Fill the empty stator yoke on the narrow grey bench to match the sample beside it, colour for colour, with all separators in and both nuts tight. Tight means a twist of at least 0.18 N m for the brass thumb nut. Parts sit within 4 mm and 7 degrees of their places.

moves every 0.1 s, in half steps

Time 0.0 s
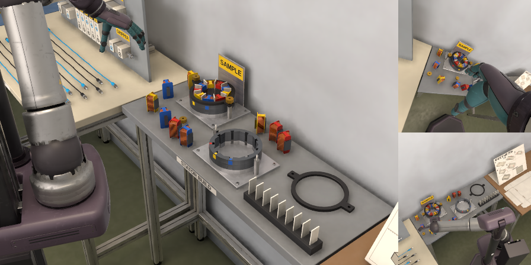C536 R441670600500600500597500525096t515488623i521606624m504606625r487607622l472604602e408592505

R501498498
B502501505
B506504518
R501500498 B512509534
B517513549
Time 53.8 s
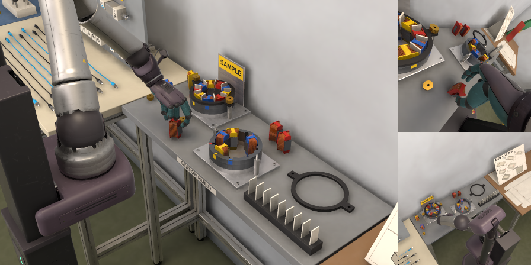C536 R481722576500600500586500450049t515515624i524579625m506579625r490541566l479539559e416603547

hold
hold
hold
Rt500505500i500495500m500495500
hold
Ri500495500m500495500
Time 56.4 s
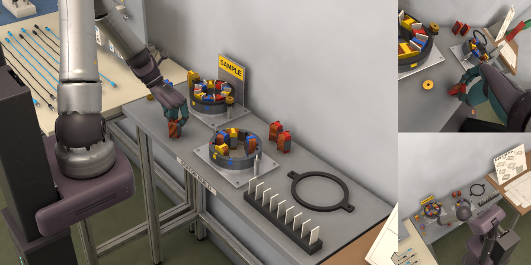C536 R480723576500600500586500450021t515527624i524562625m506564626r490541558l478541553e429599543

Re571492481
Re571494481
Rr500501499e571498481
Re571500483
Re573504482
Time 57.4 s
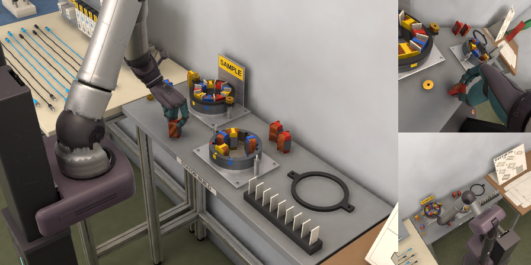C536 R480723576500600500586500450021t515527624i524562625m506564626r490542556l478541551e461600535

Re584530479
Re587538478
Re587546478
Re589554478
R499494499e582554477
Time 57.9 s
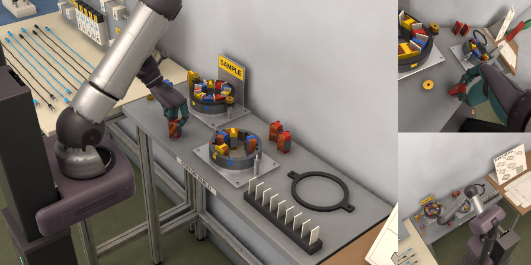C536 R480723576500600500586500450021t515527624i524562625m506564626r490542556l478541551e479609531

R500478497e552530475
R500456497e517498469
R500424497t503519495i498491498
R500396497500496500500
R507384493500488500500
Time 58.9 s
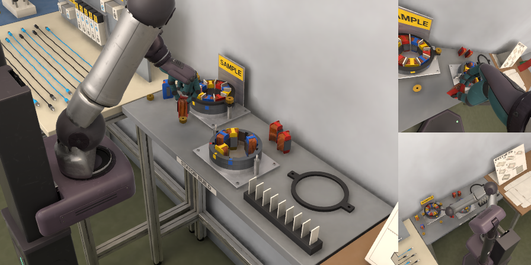C536 R490697568499600500600501494020t517527624i523562626m506562625r490542556l478541551e477597498

R561498447501408499500e486502345
R560498449501408499500e500526339
R558498447500410500500t500520494i499490496m500491496e514554332
R559498446503410500500e519578332
R561496447503412500500e525602337
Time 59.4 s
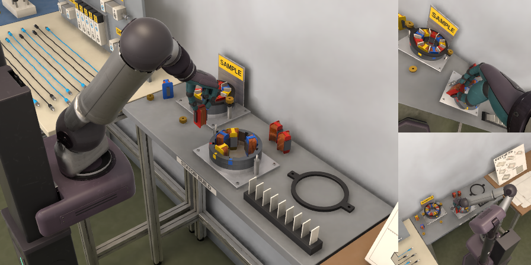C536 R502697559499600499585501552020t516527624i524562625m507562625r490542556l478541551e477603464

R561496450504414498500
R558496453503418497500
R545498462503432497500
R527498476501456499500
R512498487500476500500
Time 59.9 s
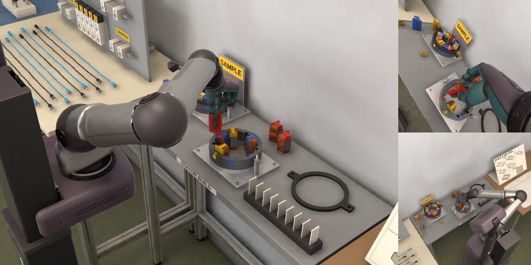C536 R513697549500600501545499590020t516527624i524562625m507562625r490542556l478541551e483629439

R505498494500486500500
R505498494500490500500
R505498494499490499500e511532491
R505498494499490499500e515540489
R504496496500490500500e518548489
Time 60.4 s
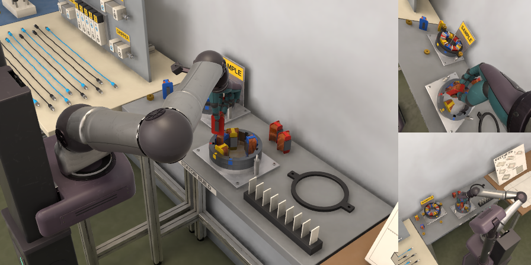C536 R515697548500600500537500593020t516527624i524562625m507562625r490542556l478541551e486636436

R503496497500490500500e523562489
R492490506499484499500e549622496
R489488509498482496500e570692515
R496490504
R511502488500498500500
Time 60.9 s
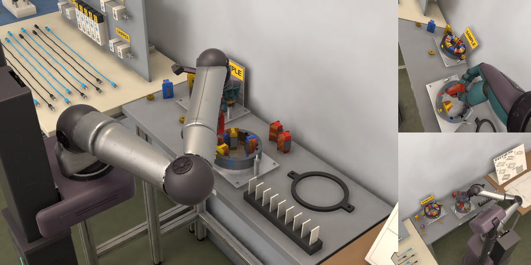C536 R514696549501600500528499596020t516527624i524562625m507562625r490542556l478541551e495663436

R513506482500504503500
R508506485
Re532652551
R499500499499502501500
R497498500
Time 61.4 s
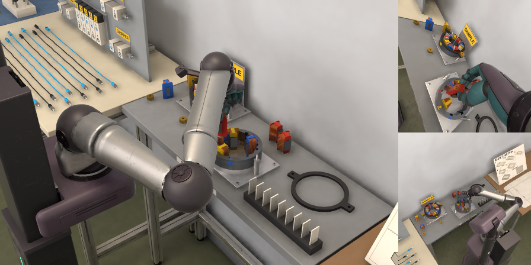C536 R516697547500600500530500595020t516527624i524562625m507562625r490542556l478541551e495666435

Re533650553
Re539696576
hold
hold
R497498497499500499500
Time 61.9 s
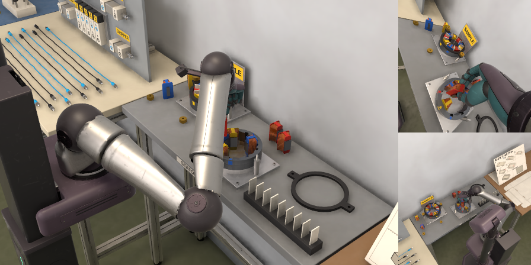C536 R516697547499600500530500595020t516527624i524562625m507562625r490542556l478541551e499690444

hold
hold
Ri498491498m499492497
hold
R497498500
R496498502
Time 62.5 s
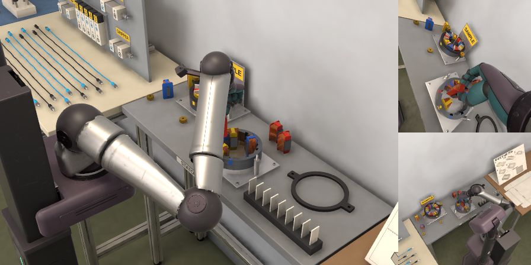C536 R516697547500600500530500595020t516527624i523562626m507562625r490542556l478541551e500691444

hold
hold
hold
hold
R496492499
R496484499e500486500
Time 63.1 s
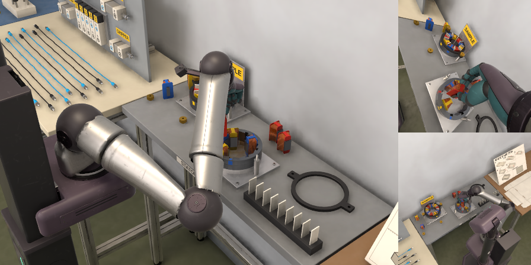C536 R516697547500600500530500595020t516527624i523562626m507562625r490542556l478541551e500690445

R497470500e500472500
R497456500e500458500
R497444500e501446501
R497434500e504436501
R499436499e504438501
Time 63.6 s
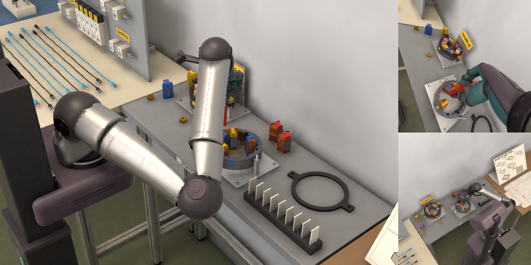C536 R516686547500600500530500595020t516527624i523562626m507562625r490542556l478541551e500681445

R499444499e503446500
R499450499e501454501
R497452500e501456501
R497456500e500458500
R497456500e500458500
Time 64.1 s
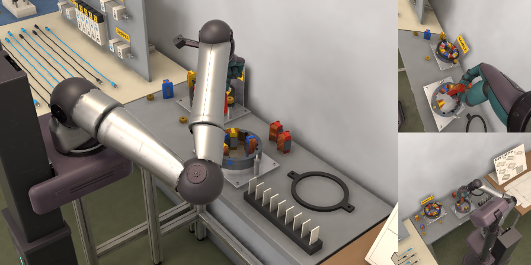C536 R516676547500600500530500595020t516527624i523562626m507562625r490542556l478541551e500671445

R496456499e500456500
R496456499e500458500
R496456499e500458500
R497452500e501456501
R497454500e500454500
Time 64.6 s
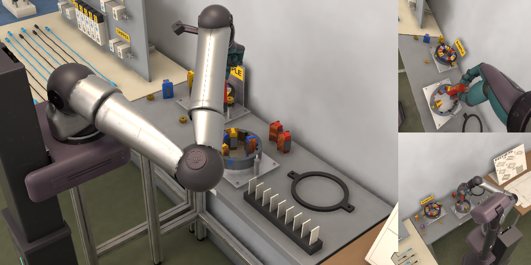C536 R516667547500600500530500595020t516527624i523562626m507562625r490542556l478541551e500662445

R497454500e500454500
R499452499e500454500
R499452499e500454500
R499450499e500452500
R497454500e500454500
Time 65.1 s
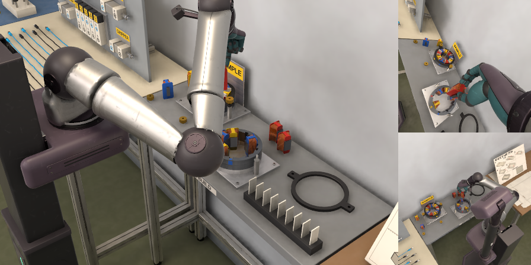C536 R516657547500600500530500595020t516527624i523562626m507562625r490542556l478541551e500652445

R497462500e497460500
R496474499
hold
hold
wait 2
R499498501
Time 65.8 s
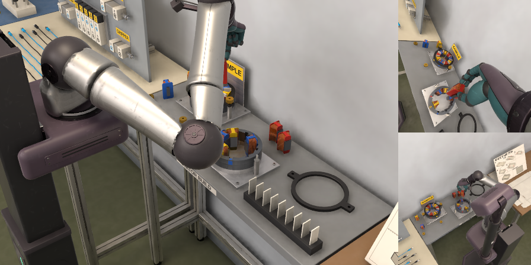C536 R516654547500600500530500595020t516527624i523562626m507562625r490542556l478541551e500647445

R497502506500502500500
R498506511500506500500
R497512519500510500500e504488501
R499518526500514500500e507482504
R499524531500516500500e510476507
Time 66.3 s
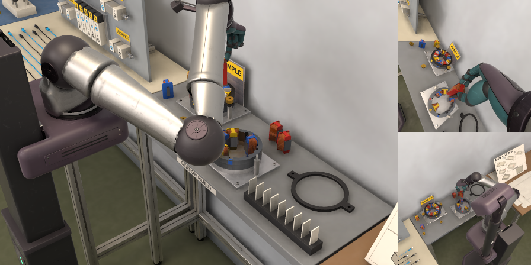C536 R516656550499600500536500593020t516527624i523562626m507562625r490542556l478541551e501646445

R499530537500518500500e513474509
R499534540500520500500e517470518
R499538543501522499500t500520494i499490496m499492497e517462518
R500544545501524499500e519454520
R500548548501526499500e523444526
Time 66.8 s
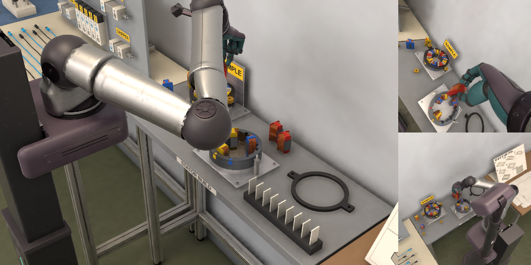C536 R517665560500600500550500587020t514527624i524562625m506563626r490542556l478541551e504639448

R501552550500528500500e527434535
R501556550500528500500e528418547
R501556547500526500500e525404552
R499554543501522499500e520390558
R500550535501518499500e513386563
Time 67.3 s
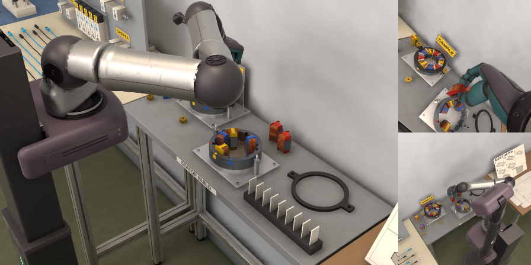C536 R517678570499600500566501576020t514527624i524562625m506563626r490542556l478541551e510621458

R502544528501514499500e505384569
R504538522500512500500e497380572
R504532517500508500500e487378577
R505526512501506499500e476376583
R503522508e465376590
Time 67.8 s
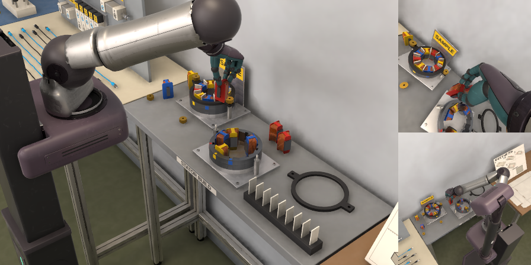C536 R518686575500600500571500571020t514527624i524562625m506563626r490542556l478541551e509595474

R504518504e453378597
R504514501500500500500t503520494e443384605
R505510497e435396605
R507506493500498500500e432410603
R508504488500496500500e433426596
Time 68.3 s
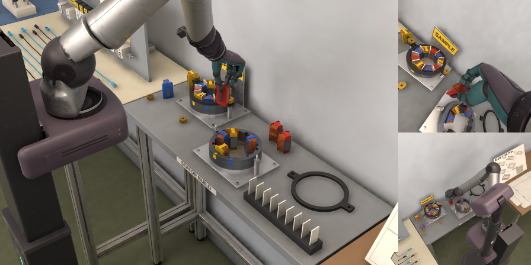C536 R520690575500600500570500571020t515527624i524562625m506563626r490542556l478541551e498571495

R508500485500496500500e438442584
R508498483500496500500e447458568
R507498480500496500500e457470548
R506498476500494500500e469480531
R506498473e480486517
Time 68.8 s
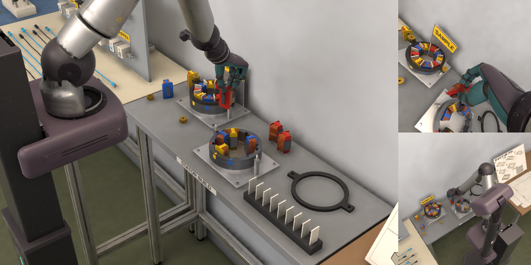C536 R521690572500600500568500574020t515527624i524562625m506562626r490542556l478541551e487562508

R507498468500496500500e486490506
R507498466e490492499
R508496461500498500500e490492493
R506496457e491490492
R507496453e491490489
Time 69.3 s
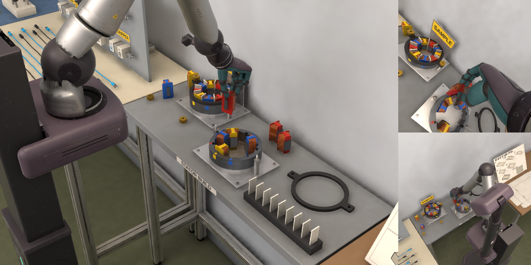C536 R523690565500600500566500575020t515527624i524562625m506562626r490542556l478541551e485560508

R510496450500502500500e491490489
R511494448500504500500e488490489
R511492446500506500500e485488489
R511490443500508500500e484488491
R512488441500510500500e484486491
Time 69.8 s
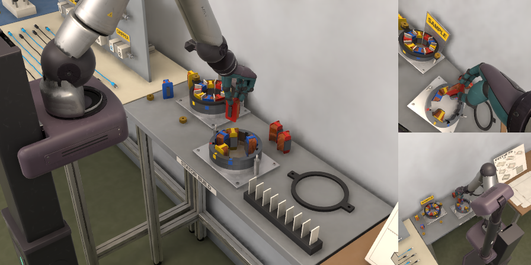C536 R526689552500600500569500572020t515527624i524562625m506562626r490542556l478541551e482558506

R514486440500512500500e483486492
R514486440499512501500e483488495
R514486443499512501500e481488497
R514486448500512500500e483490498
R512486454500510500500e486490498
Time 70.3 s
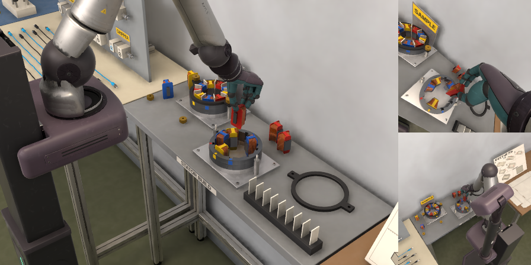C536 R529687541500600500575500567020t515527624i524562625m506562626r490542556l478541551e478555505

R509486460500510500500e486492498
R508488467e489492498
R504490477500506500500e493496499
R502494486e496498499
Re497500500
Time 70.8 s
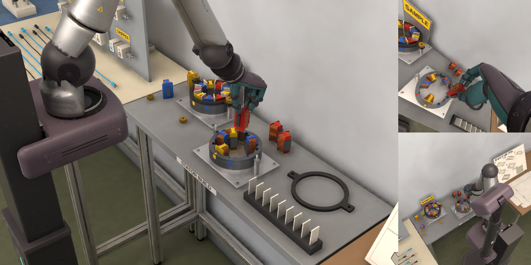C536 R531685535500600500578500563020t515527624i524562625m506562626r490542556l478541551e476553504

hold
hold
R499500499500488500500
R499506499500474500500
R500512497500454500500
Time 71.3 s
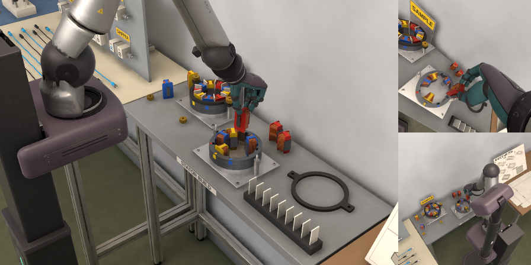C536 R531685535500600500574500567020t515527624i524562625m506562626r490542556l478541551e477554502

R500518497501438499500e542526471
R501524499501422499500e546534493
R497530500500408500500
R494534497499400501500
R494534495499396501500
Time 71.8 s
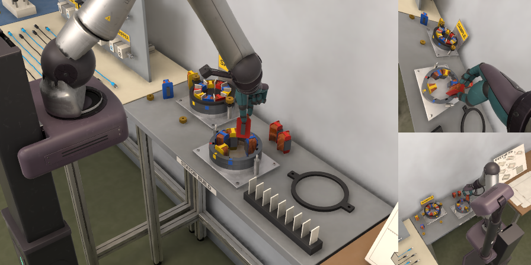C536 R531691536501600500525500597020t515527624i524562625m506562626r490542556l478541551e488561500

R495534493499398501500
R497536495499402501500
R498538496500418500500
R497542497500446500500e540550512
R497534497500472500500
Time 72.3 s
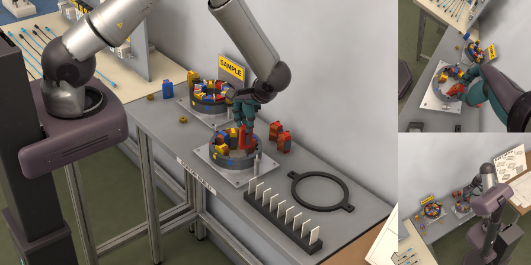C536 R531701535500600500459500591020t515527624i524562625m506562626r490542556l478541551e498574505

R497520497t504520494
R499506499
hold
hold
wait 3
Rt501520494i498489496m500492497
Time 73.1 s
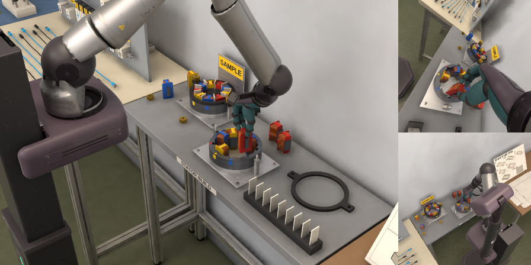C536 R531702535500600500457500590020t517527624i524562625m506562625r490542556l478541551e500576505

hold
hold
R500500500504500498500
R501504501510500498500
R500516500510500498500
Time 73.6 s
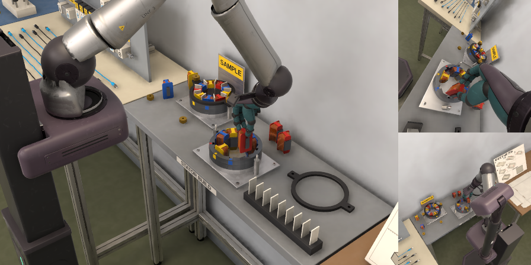C536 R531703535501600502457499590020t516527624i524562625m506562626r490542556l478541551e501576503

R500528500
R499536499
R499534499
R499530499
R499524499
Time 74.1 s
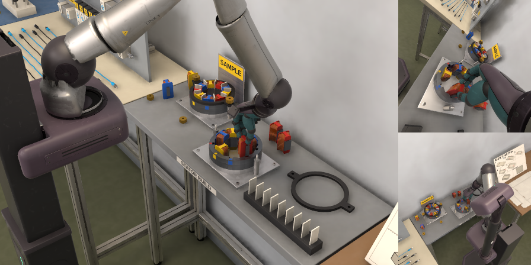C536 R531709535501600505457496590020t516527624i524562625m506562626r490542556l478541551e505582502

hold
hold
R497500500
hold
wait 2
R499510499
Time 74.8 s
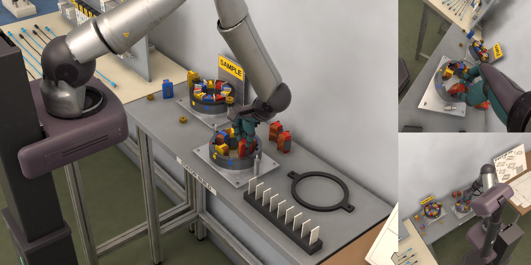C536 R531712535501600505457496590020t516527624i524562625m506562626r490542556l478541551e506584502

R499524499
R499534499
R499534499
R499524499
Rt500520494
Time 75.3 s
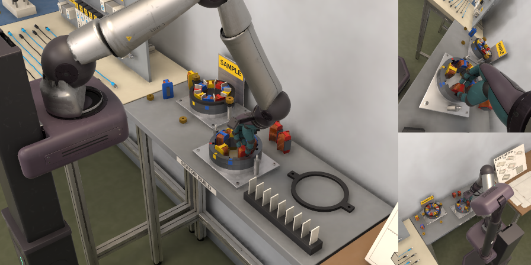C536 R531718535501600505457496590020t516527624i524562625m506562626r490542556l478541551e508589503

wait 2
Rt500515496i498492498m500494498
Rt500505499i499497499m500498499
Rt500499500i500501500m500501500
Rt500497500i500503500m500503500
R499500499t500495500i500505500m500505500
Rt500486500i500516500m500517500r500500503l500499501
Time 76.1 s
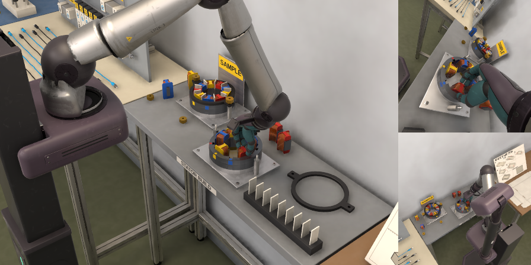C536 R531719535501600505457496590029t516523624i524567626m506567626r490542556l478541551e508589503

Rt499489500i500514500m500514500r500499504l501498505
Rt499494500i500509500r500498507l500499504
Rr500499504l500499503
Rt500501500m500500499r500500503l500500502
R497496500r500500502
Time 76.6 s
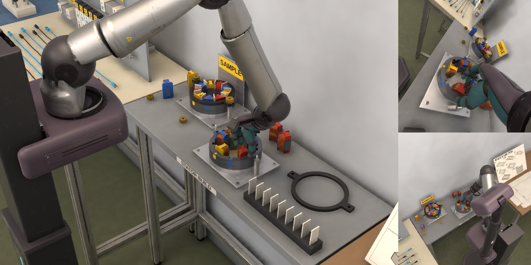C536 R531719535501600505457496590050t515514624i524579626m506579625r490541563l478540556e508589503

R497482500r500499503l501500502e495488493
R501464501r500500502
R519444512r500500502l500500502
R544434526499502499500
R576448547497502500500
